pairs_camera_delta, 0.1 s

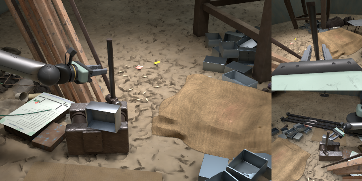R -138 -84 1379, 77 -13 63, 62 39 -68, 33. Base. Camera 951, -2 -86 -51

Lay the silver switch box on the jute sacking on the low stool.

position x=-21 y=+26 z=-33 rotation rx=+0.8 ry=-5.6 rz=-4.4 | base forward=+0 left=+0 turn_left=+0.0
